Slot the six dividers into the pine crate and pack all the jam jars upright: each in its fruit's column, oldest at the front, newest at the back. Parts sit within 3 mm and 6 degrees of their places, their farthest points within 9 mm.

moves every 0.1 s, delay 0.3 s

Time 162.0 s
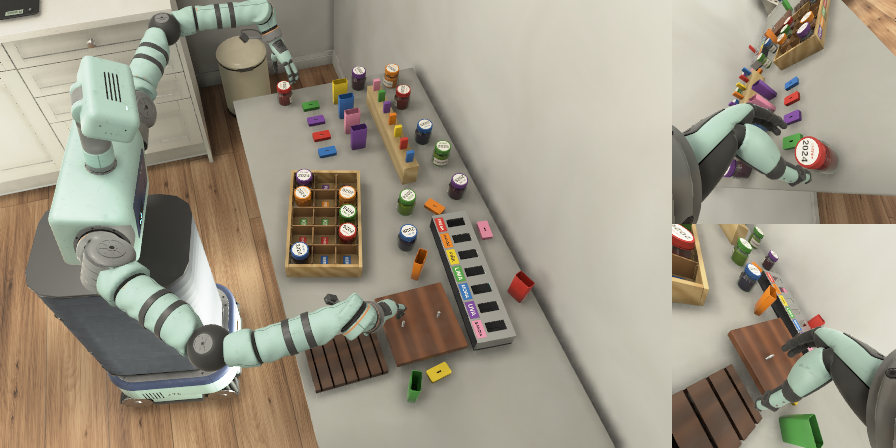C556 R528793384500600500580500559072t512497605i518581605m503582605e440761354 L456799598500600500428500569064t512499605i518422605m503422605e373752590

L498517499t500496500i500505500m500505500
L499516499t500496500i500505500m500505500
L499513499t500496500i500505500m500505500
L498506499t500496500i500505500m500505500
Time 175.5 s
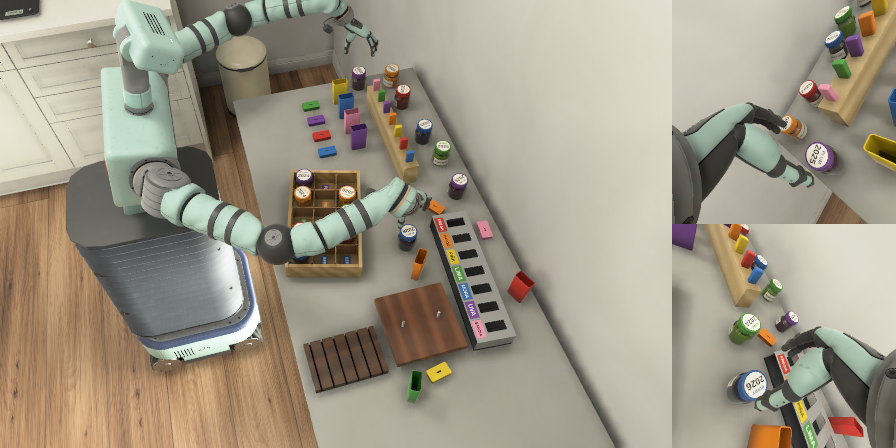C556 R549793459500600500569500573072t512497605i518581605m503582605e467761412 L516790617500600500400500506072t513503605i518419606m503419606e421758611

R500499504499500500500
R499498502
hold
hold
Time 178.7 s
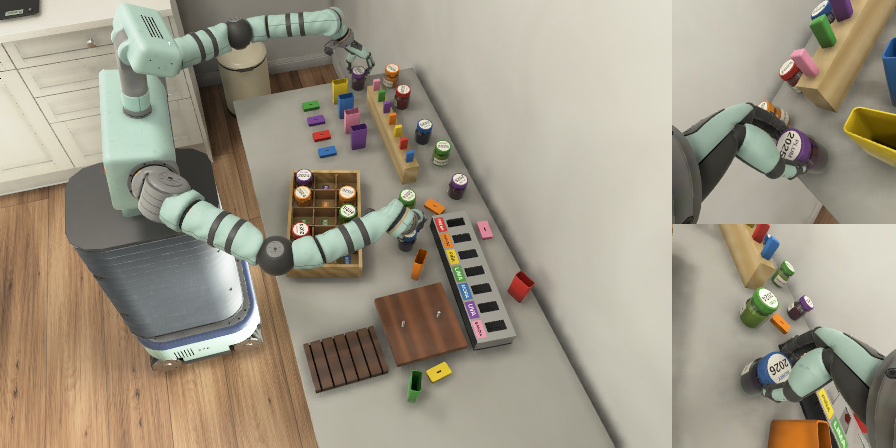C556 R550810457500600500569500573040t512511604i518565606m503563605e467769412 L517810617500600500400500506039t513490604i518437605m503439606e421769610

hold
R499492500 L498490500
R499484500 L498481500
R498473500t501517497i499490498 L498469499500502500500
R497464500t502518497i499489498m501493498 L497458499500503500500
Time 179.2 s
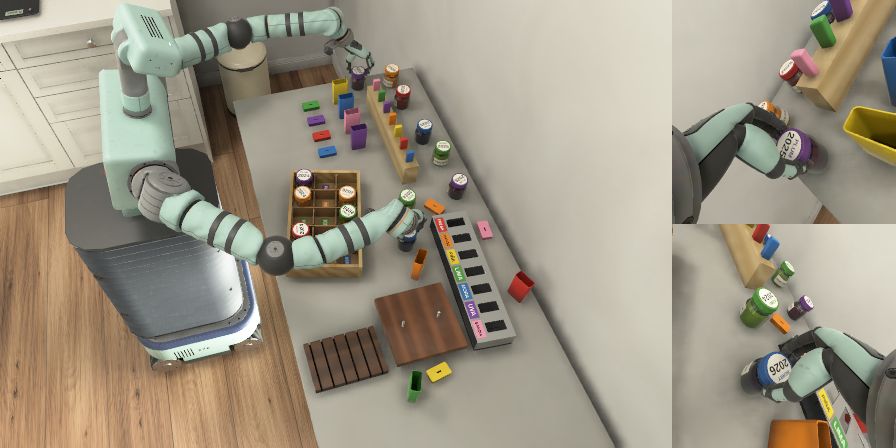C556 R550810457500600500569500573040t512511604i518565606m503563605e467768413 L517810617500600500400500506039t513490604i518437605m503439606e421768610

R497455500t502520497i499488498 L497449499500505500500
R495452499500501500500t502522496i499486497m500492498 L496447497500507500500
R485456494m500492498 L494452485500508500500
R472464490 L491460471500508500500
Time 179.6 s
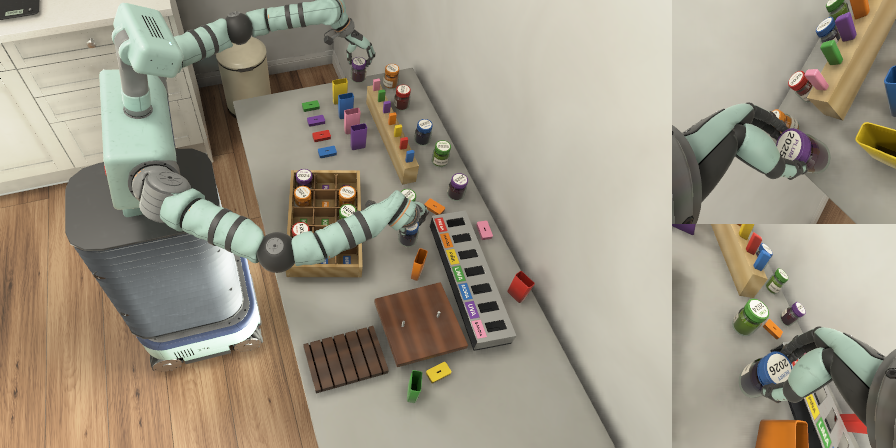C556 R550798457500600500569500573040t513511604i518565605m504563605e468762413 L517795617500600500400500510039t513490604i518437605m503439606e422760609

R461478486e478487466 L488475458500507500500e496492504
R455490483 L486490450500507500500
R452496483 L485497447500508500500
R452498483 L486498447499508500500
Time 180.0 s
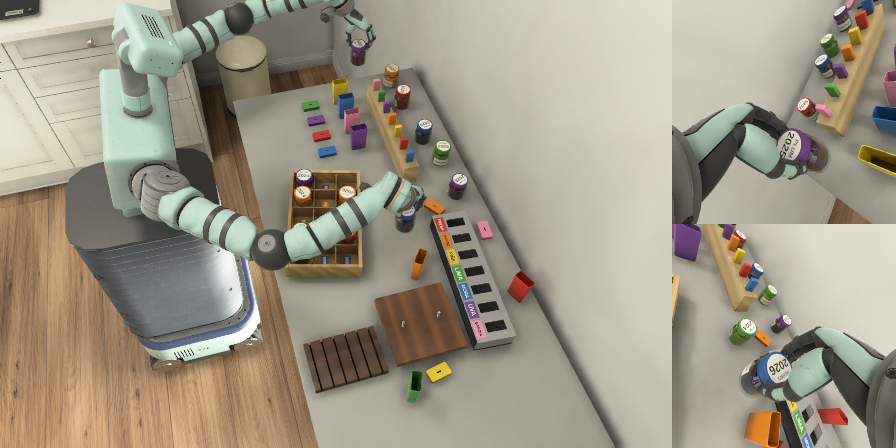C556 R542781454500600500569500572040t513512605i517564605m503563605e461754402 L515777608500600500402500522039t513490604i518437605m503439606e422753610

R453500483 L487499447499508500500
R456502485 L486500448499507500500
R466508489 L486499448499507500500
R478512493 L486498448499508500500
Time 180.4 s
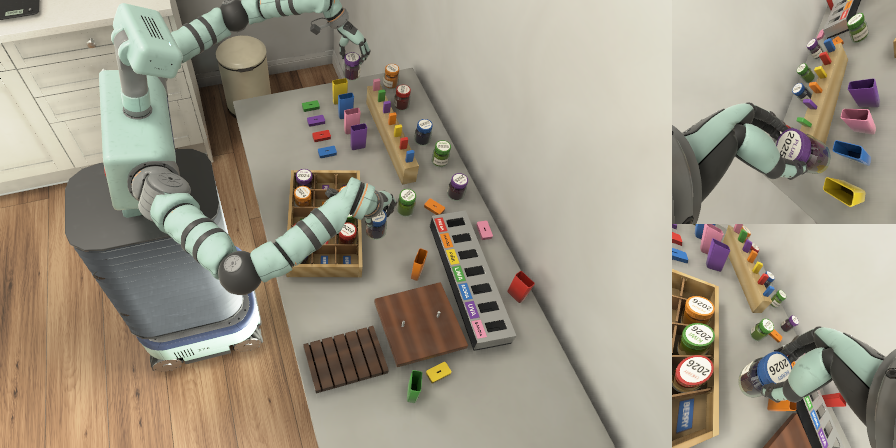C556 R522780446501600500570500572040t513512605i517564605m503563605e445748386 L510776585500600501406500533039t513490604i518437605m503439606e421754611

R489509497 L487499448499508501500
L487499449500508501500
L487498449500508500500
R498497500 L486498448499508500500
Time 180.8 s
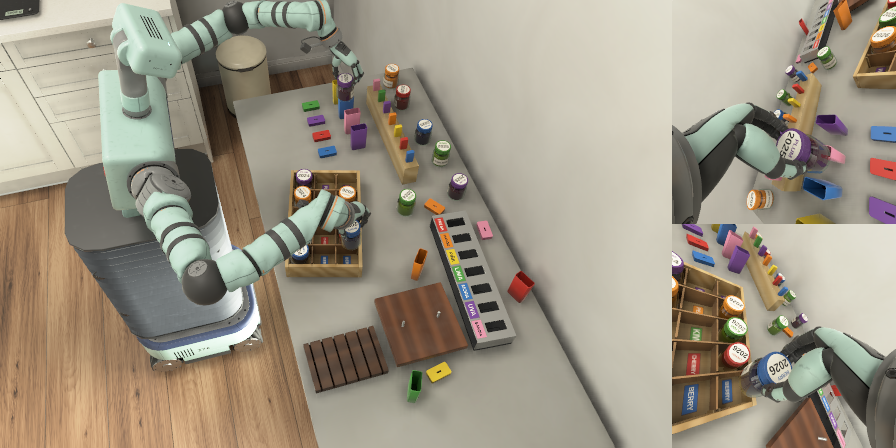C556 R510784442500600500569500572040t513512605i517564605m503563605e435743381 L505776562500600500410500543039t513490604i518437605m503439606e424754607

L485497448499508500500
L485497449499508500500
L486498449499507500500t500478496i499515497m501509497
L486499449500507500500
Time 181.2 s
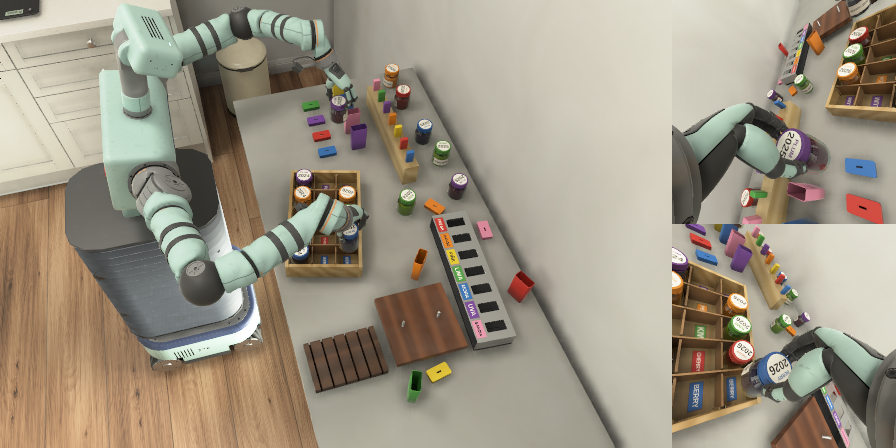C556 R510785441500600500569500572040t513512605i517564605m503563605e435743381 L500776538500600500416499554039t513490604i518437605m503439606e430753598

L487503450500508500500
L488508455499508499500
L491515470499506499500
Rt500522496 L494520485500504500500
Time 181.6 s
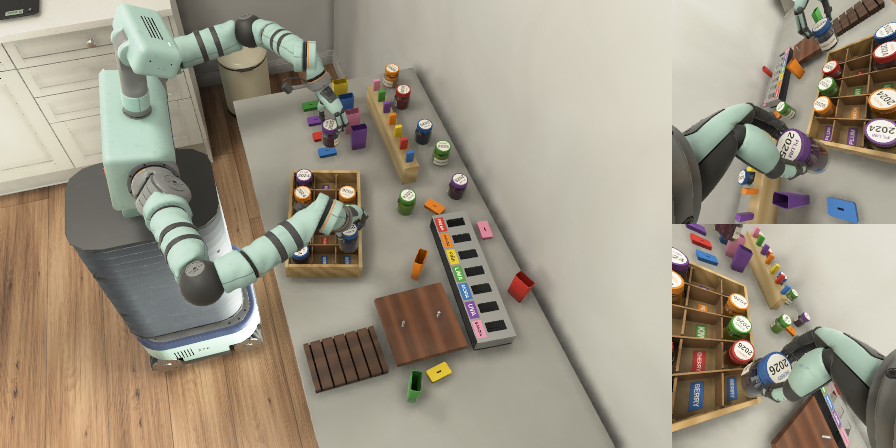C556 R509785441500600500569500572040t513512605i517564605m503563605e435743381 L495776515499600501422499563039t512490604i518437605m504439606e437752586

L496514496
L498503500499501500500
hold
L498497501
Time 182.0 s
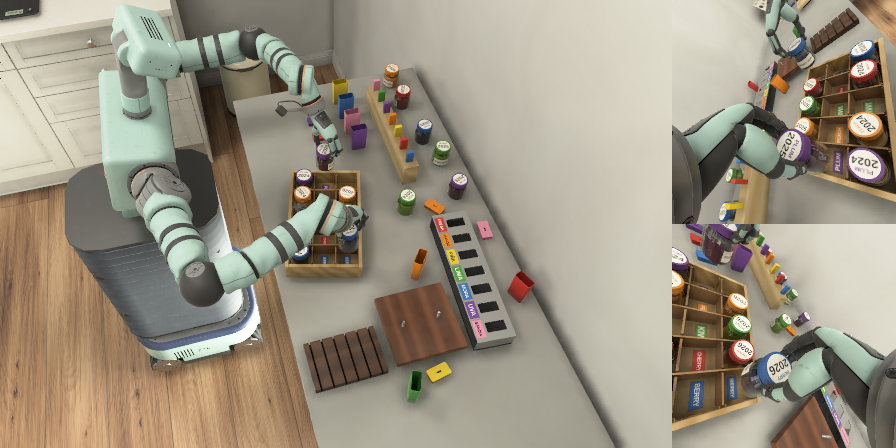C556 R509785441500600500569500572040t512512605i517564605m503563605e435743381 L493784503500600501428499569039t512490604i518437605m504439606e439757581

hold
hold
L499498502t502478496
L499498503
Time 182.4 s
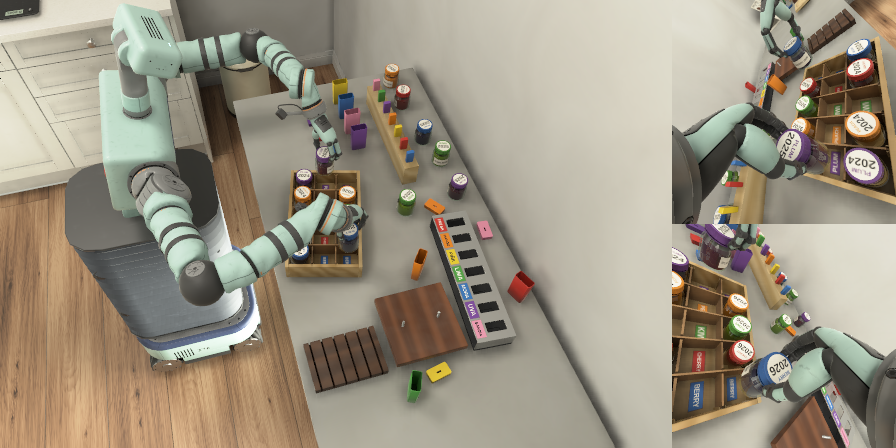C556 R509785441500600500569500572040t512512605i517564605m503563605e435743381 L493785503500600500428500570039t512490604i518437605m504439606e439757581

hold
hold
hold
R498508499502500501500 L497508499
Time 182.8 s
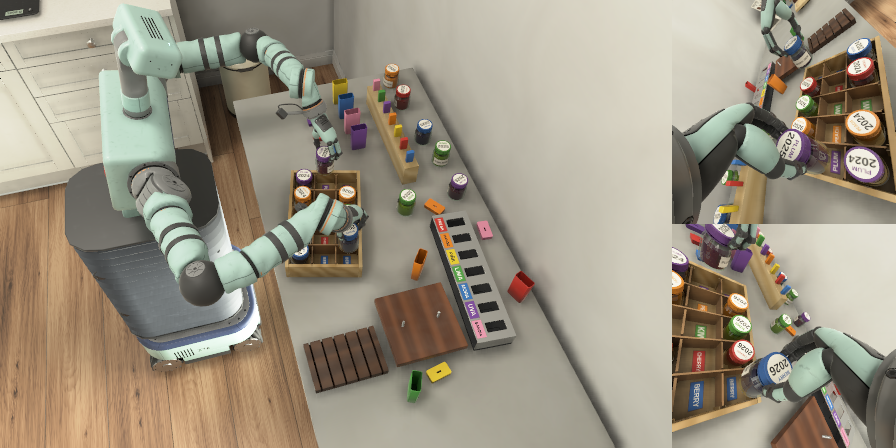C556 R509785441500600500569500572040t512512605i517564605m503563605e435743381 L493785504500600500428500569039t512490604i518437605m504439605e439757582

R498520499503500502500 L497519497499499501500
R499530499502499502500t502522496 L498529498
R499535500 L498536500
R498532501 L498534501
R498525501 L498526501
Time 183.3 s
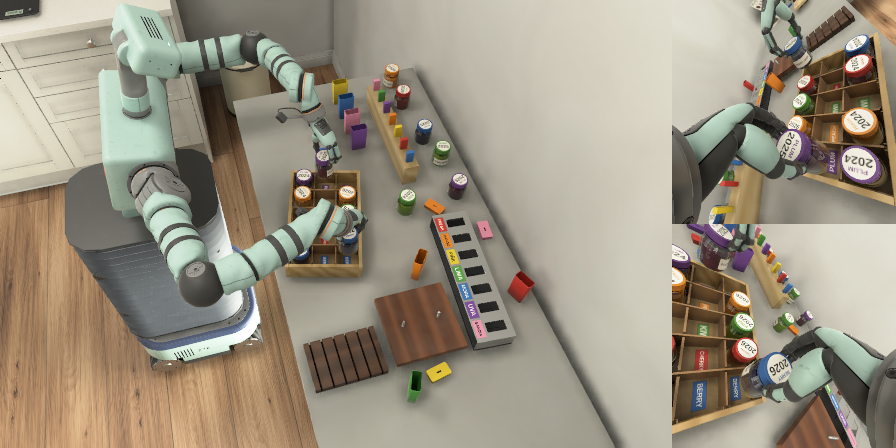C556 R509791441498600503569500572040t512512605i517564605m503563605e435745380 L492791503499600499427500569039t512490604i518437605m504439605e438763582

R498517501 L498518501
R498511501 L498511501
R498504500 L498504501
R498500500
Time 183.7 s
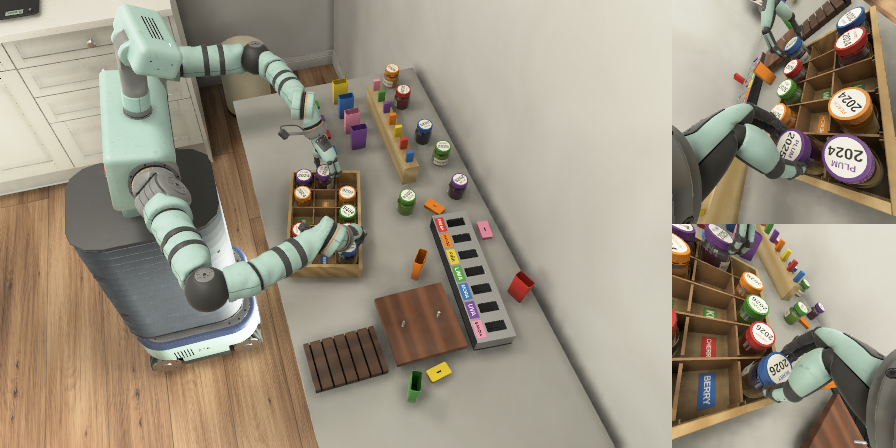C556 R510806441497600503569500573040t512512605i517564605m503563605e437750380 L492805503499600499428500569039t512490604i518437605m504439605e437771582

hold
hold
Lt503478497m500508498
hold
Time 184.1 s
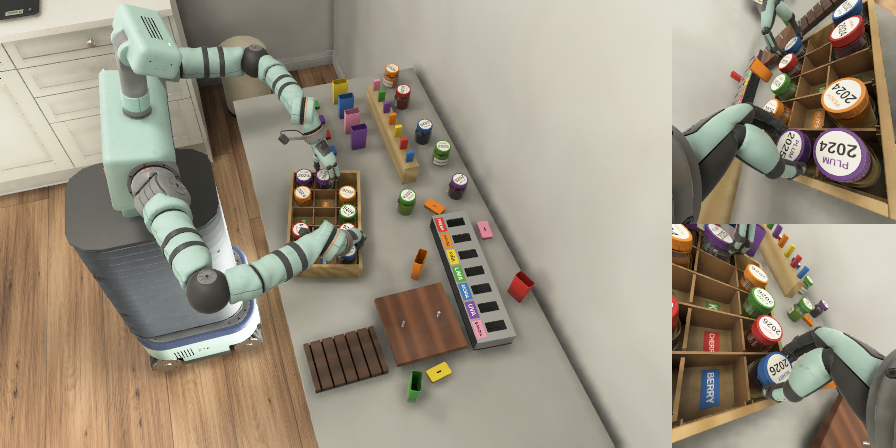C556 R509808441497600503569500573040t512512605i517564605m503563605e437750380 L492808503499600499427500569039t512490604i518437605m504439605e437772582

L499498500
hold
hold
hold
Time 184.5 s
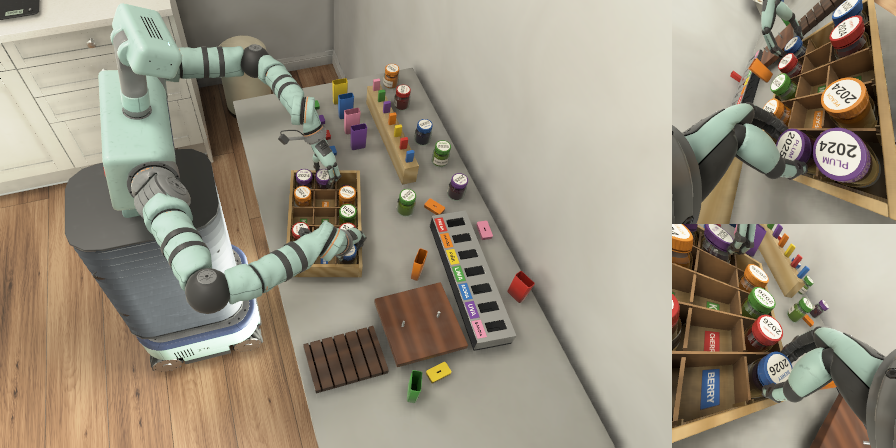C556 R509808441497600503569500573040t512512605i517564605m503563605e437750380 L492808503499600499427500569039t513490605i518438605m503440606e437772582

Rt503522496 L499496501
L499495501
L499495500499500500500t501477496
L499497500
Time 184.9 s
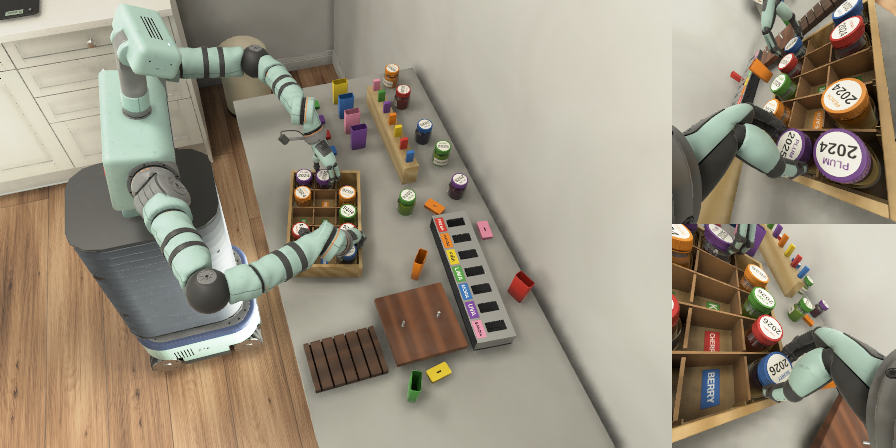C556 R509808441497600503569500573040t512512605i517564605m503563605e437750380 L492808503499600499427500569039t514490605i518438605m503440606e437772582

L499499500
L499501501
hold
hold
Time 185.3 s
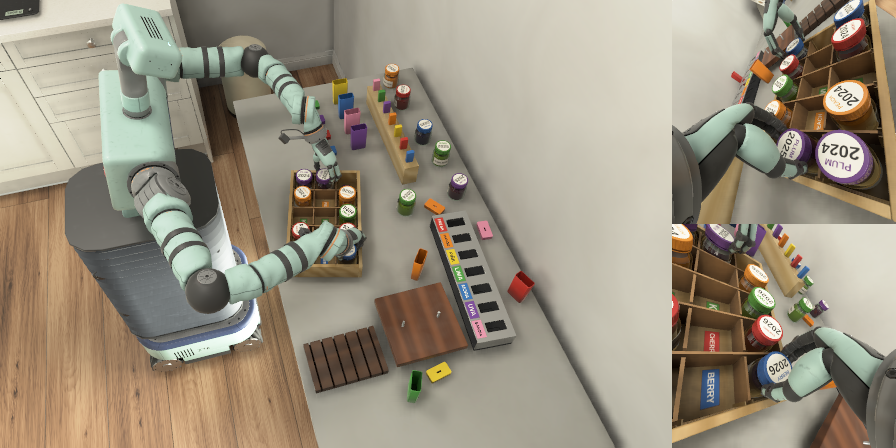C556 R509808441497600503569500573040t513511605i517564605m503562605e437750380 L493807502499600498427500569039t513490605i518438605m503440606e437772582

L499497500
L499495500
L499495501
L500497501500501500500
L500499500t500477496m501508498
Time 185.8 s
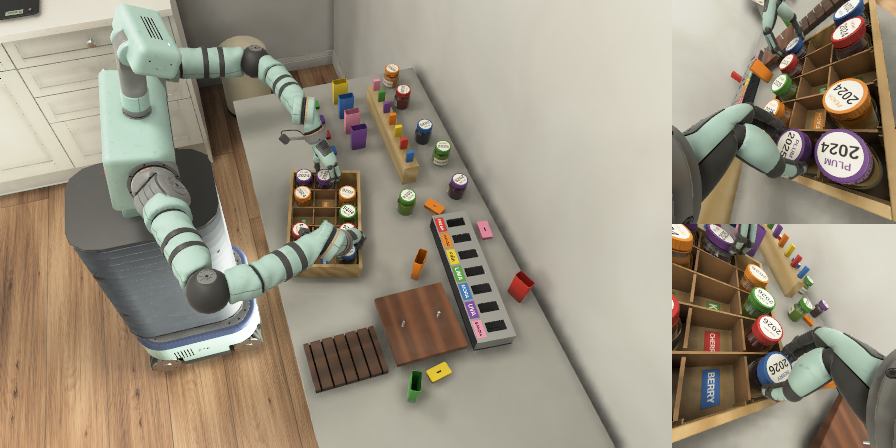C556 R509808441497600503569500573040t513511605i517564605m503562605e437750380 L493808502499600498427500569039t513490605i518438605m503440606e437772581

Rt500522496 L499501500500500500500
hold
hold
hold
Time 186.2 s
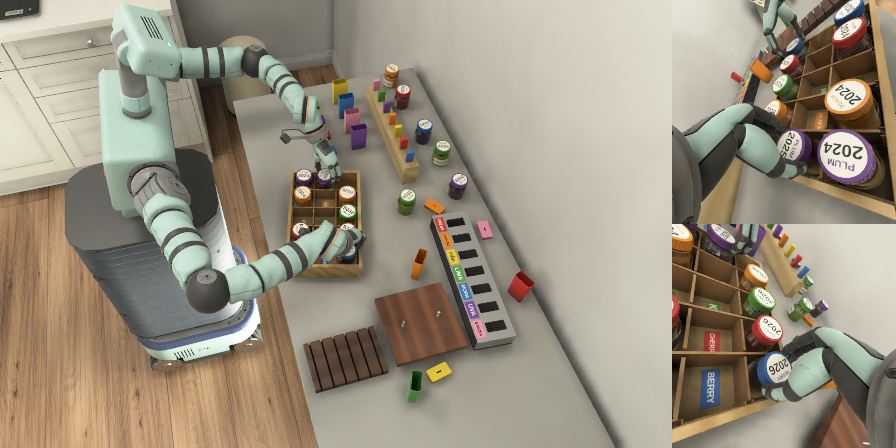C556 R509808441497600503569500573040t513511605i517564605m503562605e437750380 L493808502498600498428500569039t513490605i518438605m504439606e437772581

Rt500511499i500493499m500496499 L498499501t500489499i499507499m500504499
Rt501500500i500500501m500499500 Lt501500500i499500500m500501500
Rt500499500i500501500m500501500 L499499501t500501500i500499500m500499500
Rt500499500i500502500m500502500 Lt500501500i500498500m500498500
Rt500499500i500502500m500503500 Lt499501500i500498500m500497500
